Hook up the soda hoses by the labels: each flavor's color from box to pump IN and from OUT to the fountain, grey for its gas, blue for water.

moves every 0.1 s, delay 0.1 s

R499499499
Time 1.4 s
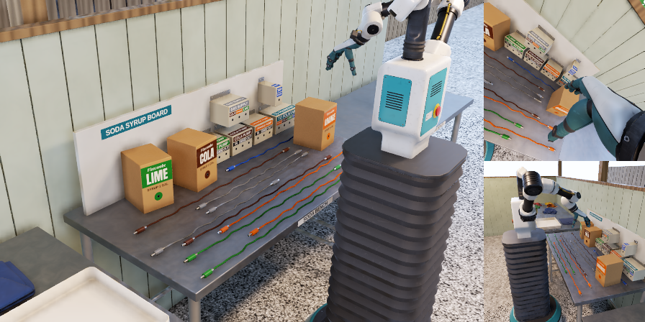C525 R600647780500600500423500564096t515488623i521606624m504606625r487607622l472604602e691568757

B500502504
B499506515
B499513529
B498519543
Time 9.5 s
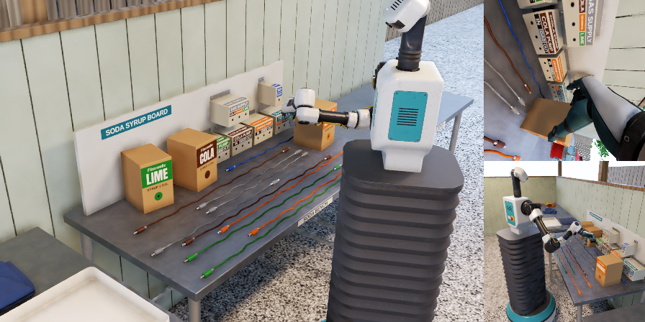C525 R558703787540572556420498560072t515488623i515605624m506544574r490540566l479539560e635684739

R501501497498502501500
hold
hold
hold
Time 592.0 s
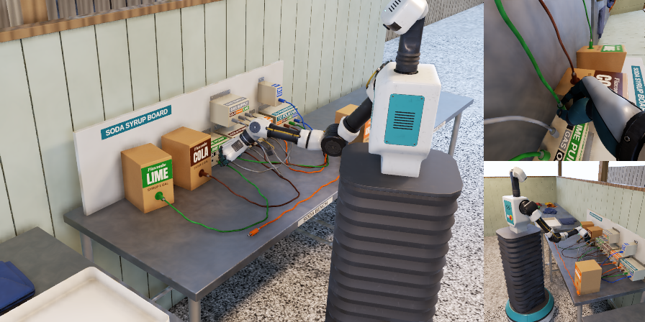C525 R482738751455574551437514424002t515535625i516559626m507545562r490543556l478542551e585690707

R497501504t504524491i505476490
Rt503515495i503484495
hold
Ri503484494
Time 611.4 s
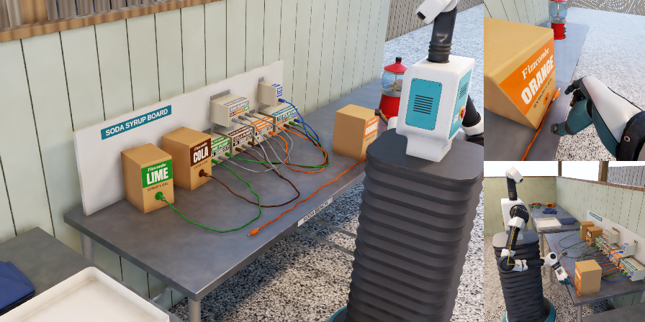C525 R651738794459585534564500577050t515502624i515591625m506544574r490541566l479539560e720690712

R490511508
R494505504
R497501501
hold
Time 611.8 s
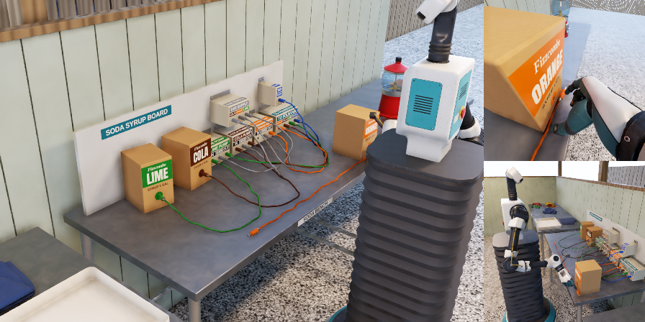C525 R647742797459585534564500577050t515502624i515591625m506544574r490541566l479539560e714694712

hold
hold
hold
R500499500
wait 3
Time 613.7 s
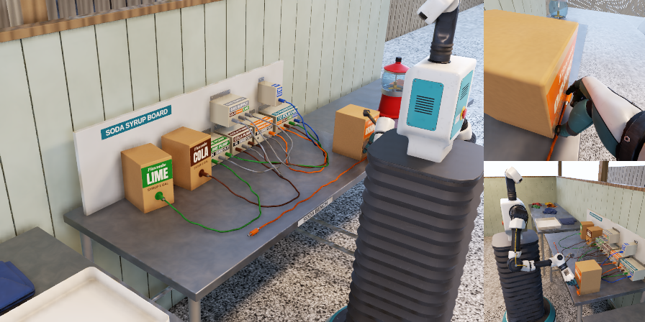C525 R643741802463586535568499573050t506503624i512593624m506544574r490541566l479539560e703699715

R471499517t516499501i505498502
R468499520t519498501i506496502
R465499521t522497501i507494502
R463498521502497503500t525496501i508492502
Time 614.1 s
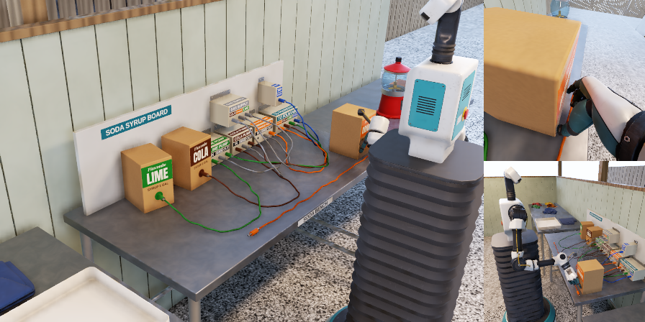C525 R637741805464586535568499573050t504505623i511597624m506544574r490541566l479539560e694702718

R461497521t526496501i508490502
R461497521502497503500t527496500i509488502
R464496519t515500500i507492502
R468496517501497503500t502509501i504491502m500500499r500500499l500500499
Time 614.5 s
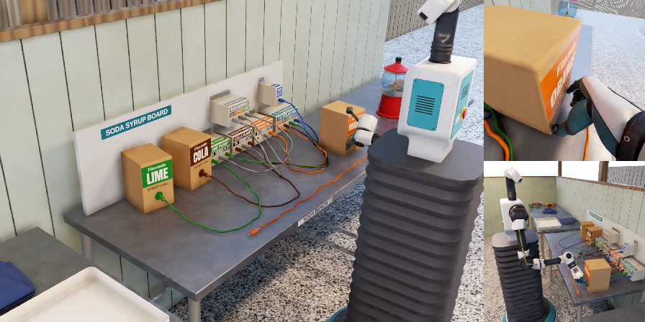C525 R626742812463586535568499574053t516501624i512595624m506544574r490541566l479539560e684703720

R475495513t497515501i503486502m500500497r500500497l501500497
R480496511
Rt501513500i505481502m500500497r500500497l501501497
Rm500500497r500500497l501501497
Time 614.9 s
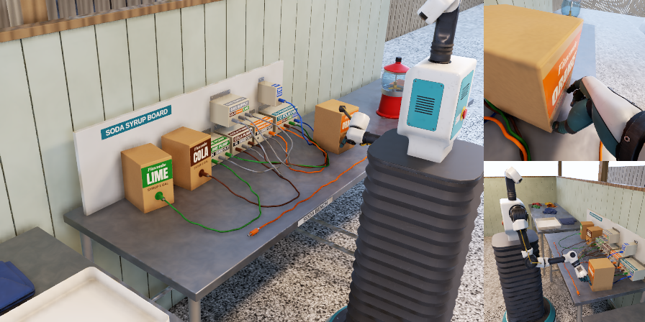C525 R620742815463586535568500573046t512510625i511597624m506544571r490541563l479539557e676703723

Rt503504500i504483502m500500497
Rt504499500i505485502m500500497r500500497l500500498
Rt503496500i504487502m500500497l500500498
Rt503494500i504489501m500500497r500501498l500501498
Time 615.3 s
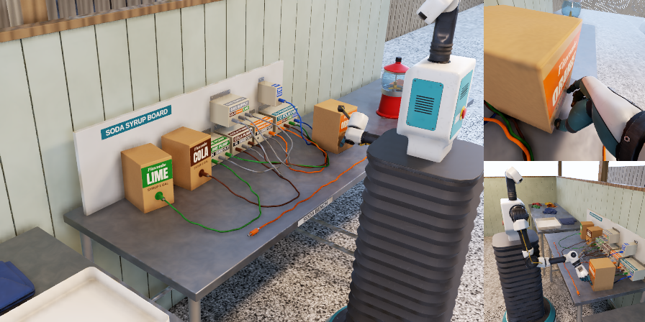C525 R619742816463586535568500573042t512513625i511597624m506544568r490541560l479540554e675703723

Rt503494500i504490501m500500499l500501499
Rt503495500i504491501m500500501r500501501l500500501
R493496502t502496500i504493502m500500503r500500502l500500502
Rm500500503r500500503
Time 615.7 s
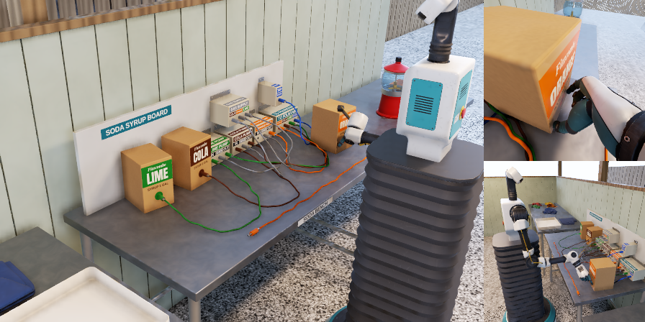C525 R618742816462586535567500574046t514508625i511595624m506544566r490542559l479540554e676703723

Rm500500503r500499503l501500502
R495497502501496501500t501498500i504494501
R495497502501491501500t501498500i504495501m500500502r500499502l500499502
R493497503501488500500
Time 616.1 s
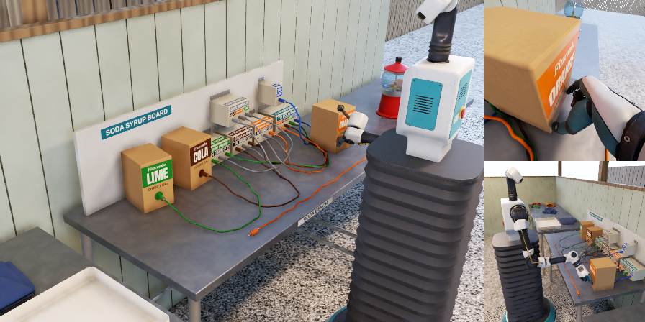C525 R618742816461585534565500576048t515506625i511594625m506544570r490541562l479540556e677703723

R491497505501487501500t500497500i503496501m500500504r500500502l500500502
R489496507501488501500i504495501r500500502l500500502
R486496508501489501500
R485496508501490502500i505494502r500500502
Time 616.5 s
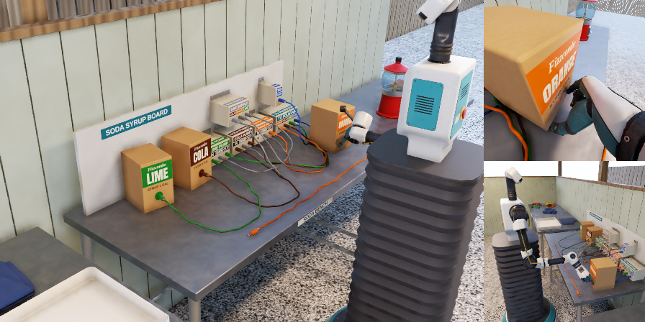C525 R618742816458586528555500583051t515503625i511595624m506543574r490540564l478540558e680702725

R485496508502491502500i505492502l500500501
R485496507502492502500i506491502
Ri506490502
R487496505i507488502
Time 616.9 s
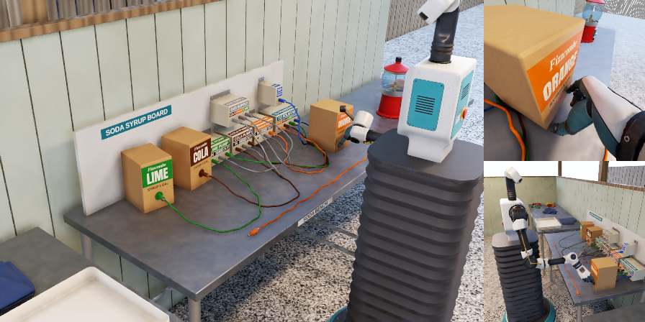C525 R617742818457586527552499586052t515503625i511597624m506544574r490540566l478539559e680702726

Ri507487502
Ri508486502
Ri508485502
Ri508484502
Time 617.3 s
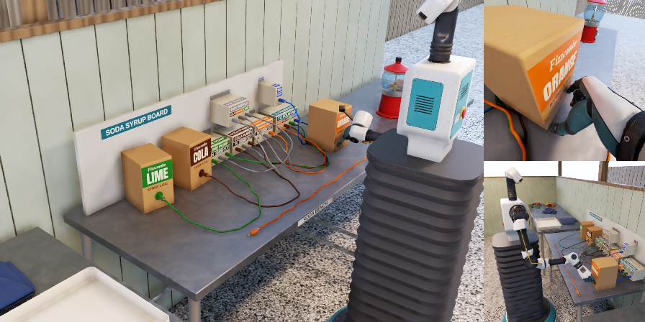C525 R616742818456586526551499586052t515503625i511596624m506544574r490540566l478540559e680702726

Ri509484502
hold
Ri509488502
Ri508490501
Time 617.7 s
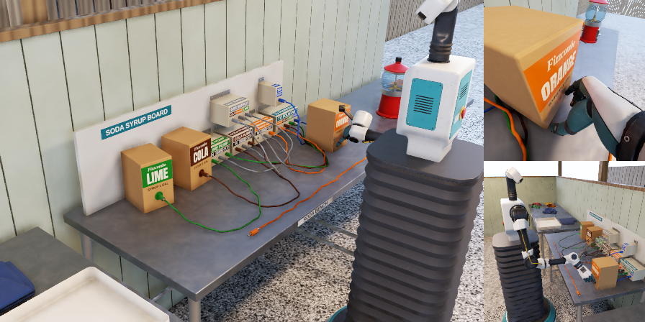C525 R616742818455586526550500587048t515503625i514588625m506544574r490540566l478540559e680702726

hold
Ri507493501
Ri506495501
Ri505496501
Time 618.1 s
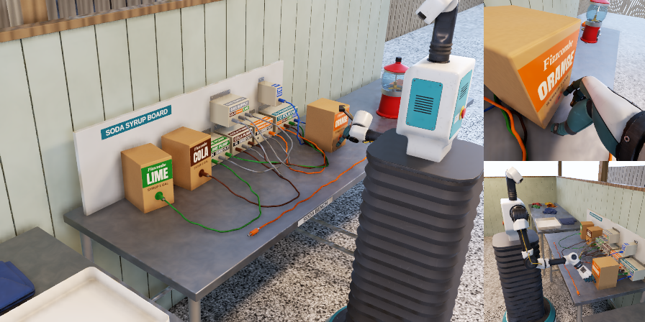C525 R615742818455586526549500587047t515502625i517586626m506544574r490540566l478540559e680702726

Ri505497500
Ri504499500
Ri504500500
Ri504501500
R496496500t500504500i500496499
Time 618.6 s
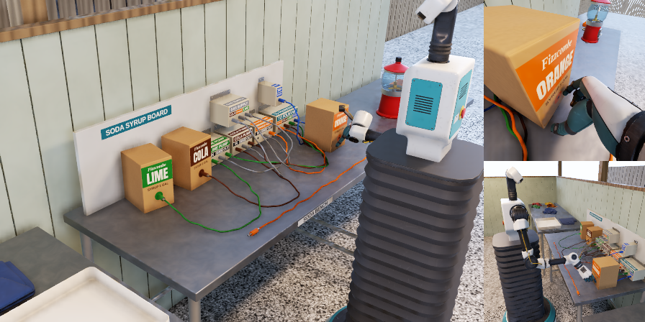C525 R615742818455585525549500587047t515502625i518586626m506544574r490540566l478540559e681702726

R505493494501496498500t500511500i498490499
R515490488502493494500t500511500i497489500
R519491487502490490500t500510500i497488500
R514491490503488488500t500510500i499489500
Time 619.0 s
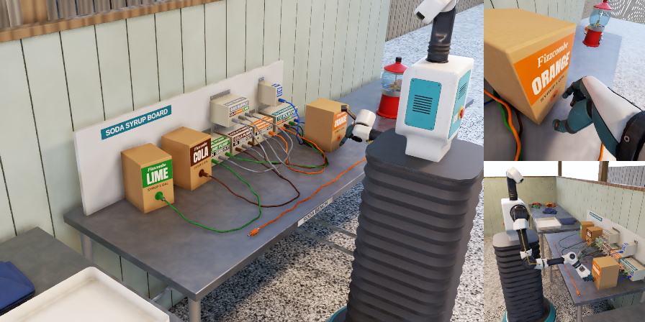C525 R620739815459588523540495591031t515513625i515575626m506544574r490540566l478540559e688701725

R510492493503488486500t500509500i500488500
R508492494504488486500t500509500i500494500
R508491494503488486500t500511500i500495500
R508492494503488486500t500503499i500495499
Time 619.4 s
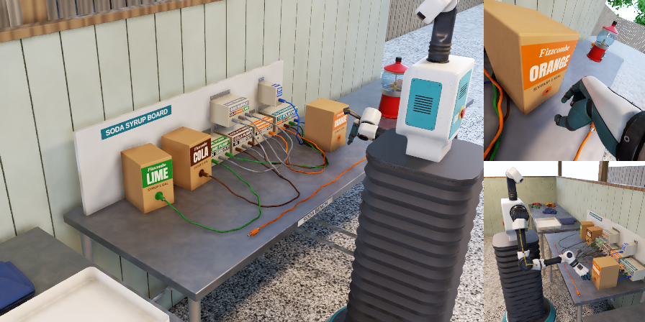C525 R625736812474594521521484596015t515524625i515565626m506544574r490540566l478540559e693700725

R509492495503488485500t500503500i500498500
R510493495503488485500t500503499i500497499
R510493496503488486500t501509498i501493498m500500498r500500498l501500499
R510494496503488486500t500501500i500499500m500500501r499500500l501500500
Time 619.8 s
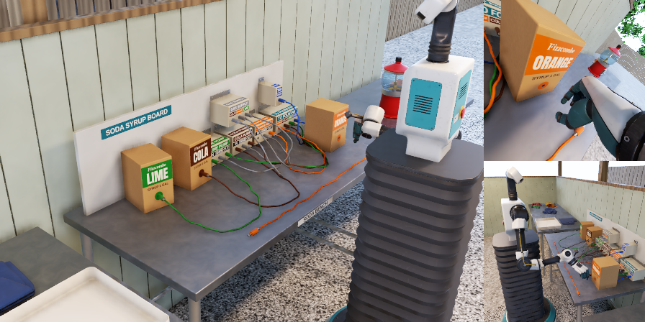C525 R630734810491597522500477597007t515530624i516560625m506544574r490540566l478540559e697699725

R511495497503488486500t500504499i500497499m500500499r500500499l501500499
R511496497504488486500t499498501i499506501m500500501r500500501l500500501
R511497498503488486500
R511497499503488486500t500498501
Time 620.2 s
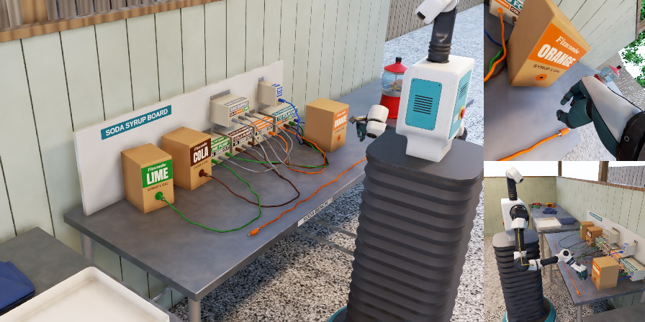C525 R635733810507596527477475594007t515531624i515562625m506544574r490540566l479539560e703696725

R511498499503488486500
R511499499503488486500
R512500499503488485500
R512501499503488486500
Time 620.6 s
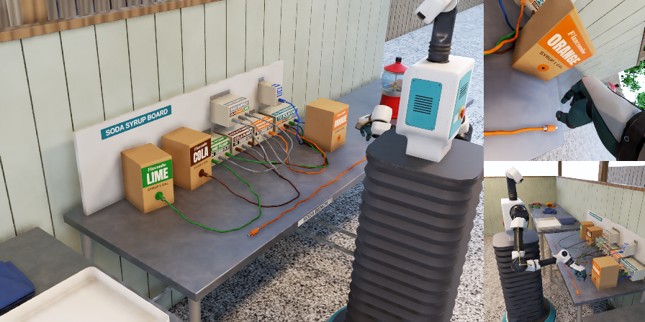C525 R641732810521592533456478587009t515530624i515563625m506544574r490540566l479539560e708694726

R511502499503488486500
R511503498503488486500
R510506498503488486500
R509508498503488486500
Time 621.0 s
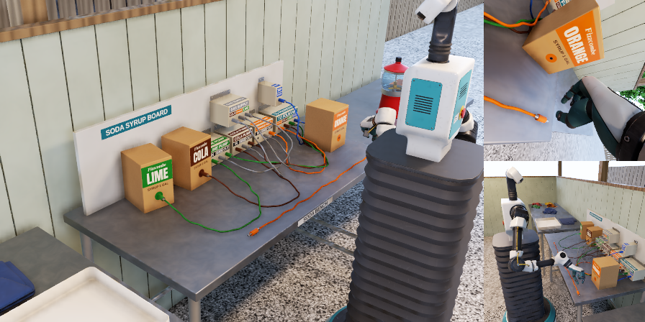C525 R647734810533584542437486577009t515530624i515563625m506544574r490540566l479539560e713691726

R507509497503488486500
R506511496503489486500
R505512496503491490500
R503512496502494494500
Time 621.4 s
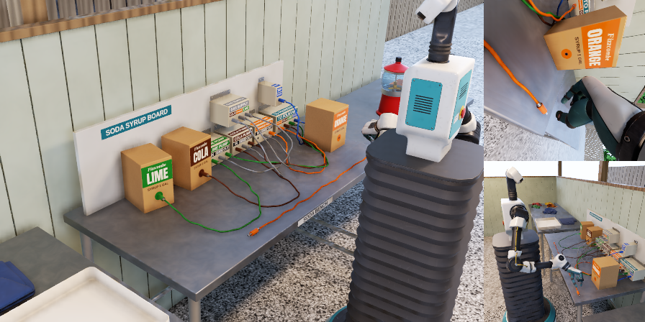C525 R650739809540575552424496565009t515530624i515563625m506544574r490540566l479539560e713692723

R502507498
R500502499500500499500
hold
hold
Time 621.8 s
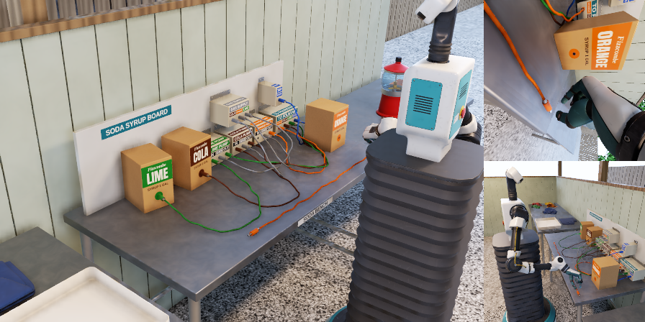C525 R651741808541574553423498564009t515530624i515563625m506544574r490540566l479539560e713692721

hold
hold
R499507501500503500500
R499515501500505500500
R498517501500505500500
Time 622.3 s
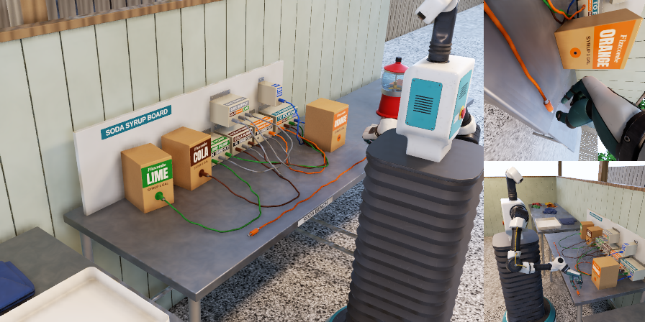C525 R651744809543574551425498567009t515530624i515563625m506544574r490540566l479539560e710694720

R498514501500503500500
R499511500500502500500
R499507499
R499505499
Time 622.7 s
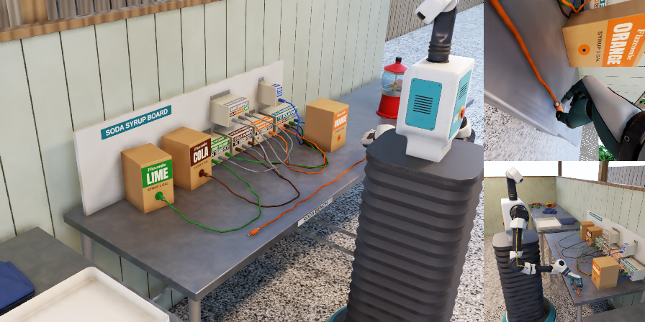C525 R651750809545574550428497569009t515530624i515563625m506544574r490540566l479539560e706697718

R500504500
R500503500
R499502499
R499501499
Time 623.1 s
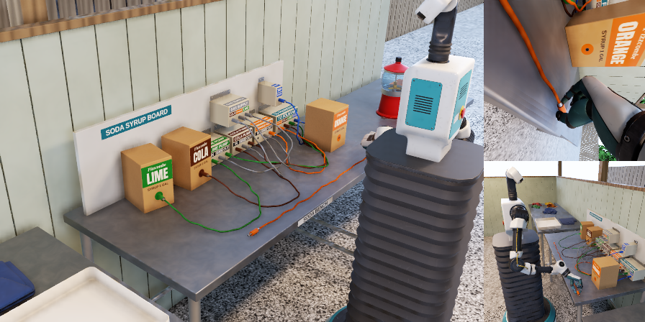C525 R651751809545574550428497569009t515530624i515563625m506544574r490540566l479539560e706697718

hold
hold
Rt501506500i500496500
hold
R499500500
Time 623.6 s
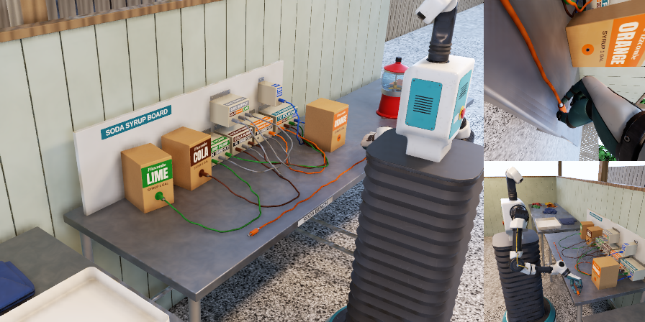C525 R651751809545574550428497569006t513532624i515562625m506544574r490540566l479539560e706697718

Rt501501500i500499500
Rt503512496i502489496m500500499r500500499l500500499
Rt504522491i504479491m500500497r500500497l500500497
Rt505529487i506472487
Rm500500497r500500497l501500497
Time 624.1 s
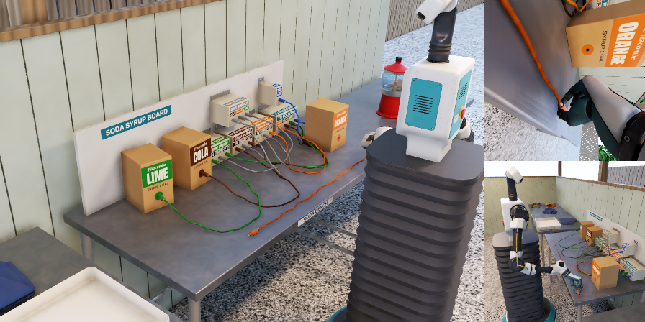C525 R651751809545574550428497569002t514535624i516560625m506544572r490540564l479540558e706697718

Rt504527488m500500497r500500497l501501498
Rm500500497l501501498
Rm500500497r500500497l500500498
hold
Rm500500497r500500497l500500498
R496494500500498500500
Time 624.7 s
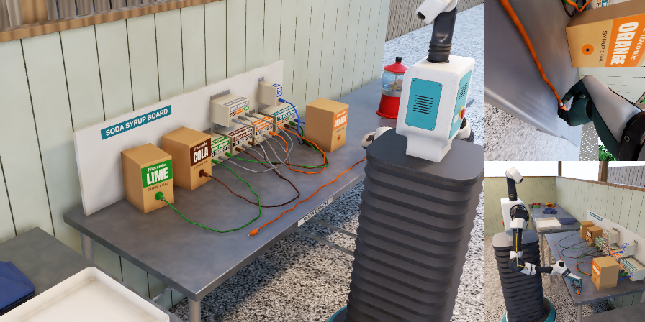C525 R651751809545574550428497569001t514536624i516560625m507544567r490540559l479540554e706697718

R491483501500494500500
R486478503500489499500t504523490i505476489m500500497r499501498l500501498
R485484503500485499500t503515495i503483494
R486492503499482499500t502511497i502488496
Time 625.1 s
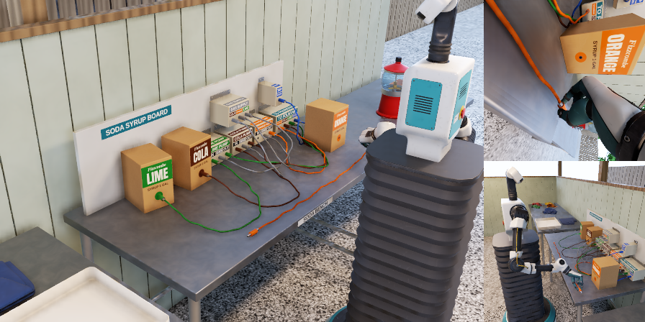C525 R646745810538574556418498558002t514536624i516560625m507544564r490541557l478541552e708695721

R486495503499480499500m500501499r500502499l500501499
R486496503500480500500t502512496
R486496502500481500500
R486495503500481500500
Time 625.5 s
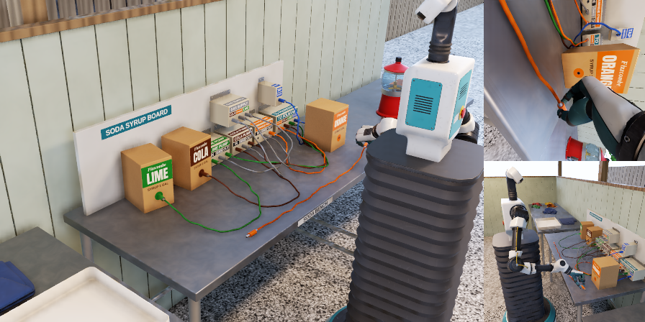C525 R640744812521574564405499532003t514535624i516560625m507545563r490543556l478542551e713691725

R486495503500481500500
R488495502499481500500
R489495502499480500500
R490494502500480501500
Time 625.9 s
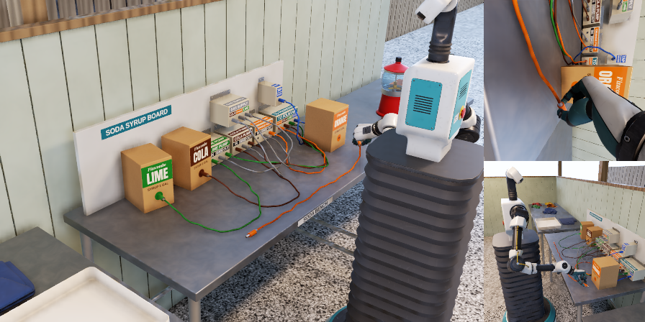C525 R634742813502574567400499504003t514535624i516560625m507545563r490543556l478542551e716686732

R490494502500481501500
R490494502500481500500
R490495502500482500500t501514495i502486495
R490495502499482500500t502515495i503485495
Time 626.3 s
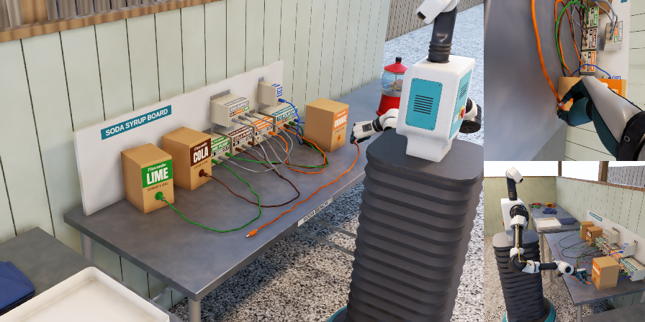C525 R629741814483574565403498476003t514535624i516560625m507545563r490543556l478542551e718679741

R491496502499483500500t502518493i503482493
R491496502499483500500t503521492i504479492
R494497500500483500500t503523491i504476490
R496497500500482500500t503527488i505472487
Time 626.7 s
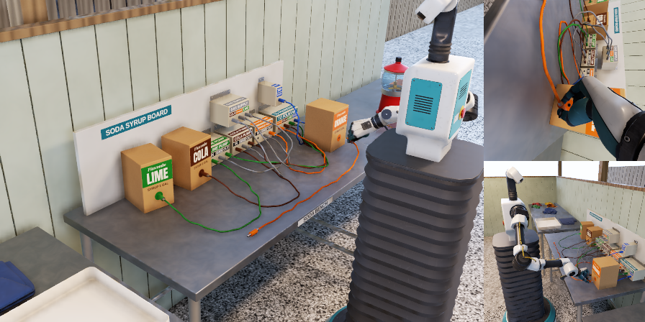C525 R626740816467574559412498453002t514536624i517560625m507545563r490543556l478542551e717672751

R497498500500480499500
R496497500500480499500
R496498500500480499500i505473487
R496499501500481499500t504524490i505475489
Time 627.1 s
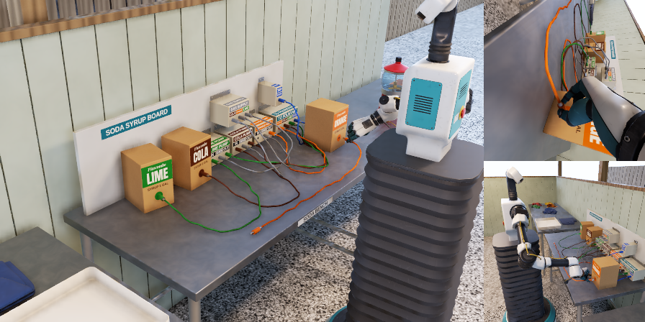C525 R624739816455574549426500433002t514536624i516560625m507545563r490543556l478542551e714669756

R497499500500488500500t503516494i503483493
Rt502511497i502488496
hold
Rt501512496
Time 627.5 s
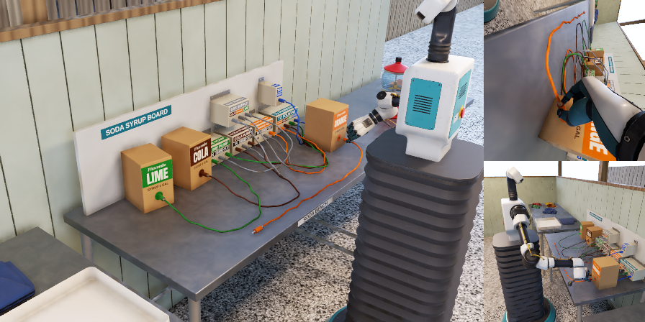C525 R623740816448574542436500423003t515535624i516560625m507545563r490543556l478542551e708672758

hold
hold
hold
hold
R497498501499499498500
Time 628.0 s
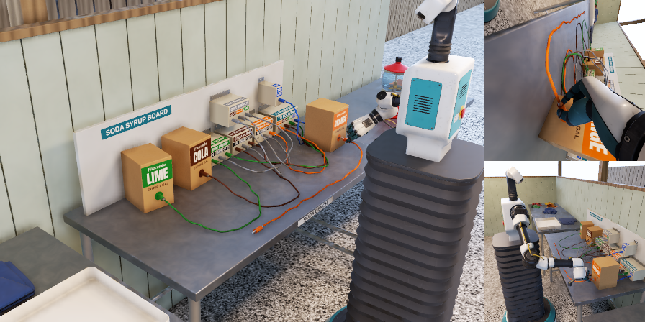C525 R623740816448574543436500423003t515535624i516560625m507545563r490543556l478542551e708672758

R494497503498498496500
R494497503
R495498502
R497499501
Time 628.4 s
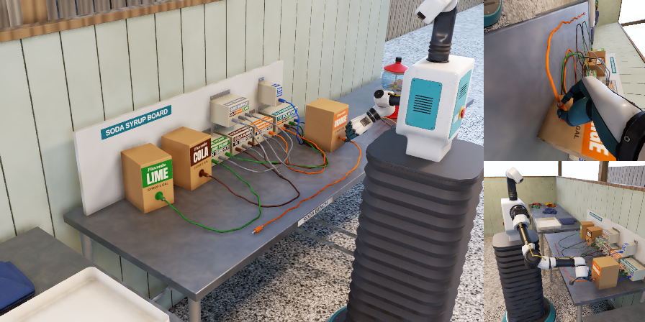C525 R622739817450577540438500422003t515535624i516560625m507545563r490543556l478542551e704674759

R498499501
R498498501
R497498501
R497498501
